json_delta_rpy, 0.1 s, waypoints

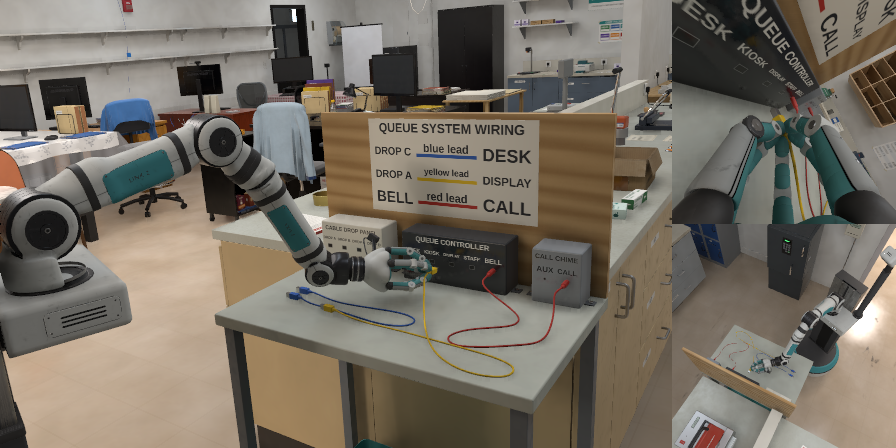R 852 -97 929, 86 -49 -14, -48 -87 5, 7, tips 0 -10 145, 12 -4 146, 9 8 146, -9 8 146, -12 -4 146. Base. Camera -87 -1171 1467, 52 81 -28, 82 -56 -7

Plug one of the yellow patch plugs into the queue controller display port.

{"arm": {"position": {"x": 12.2, "y": -1.2, "z": -5.3}, "rotation": {"roll": -0.6, "pitch": -3.8, "yaw": -0.6}, "grip": 0.00, "thumb": {"thumb_x": 0.0, "thumb_y": 5.3, "thumb_z": -2.8}, "index": {"index_x": -10.0, "index_y": 3.8, "index_z": -6.1}, "middle": {"middle_x": -8.3, "middle_y": -7.2, "middle_z": -5.7}, "ring": {"ring_x": 8.4, "ring_y": -7.3, "ring_z": -5.7}, "little": {"little_x": 9.9, "little_y": 3.8, "little_z": -6.1}}, "base": {"forward": -0.2, "left": 0.5, "turn_left": 0.0}}
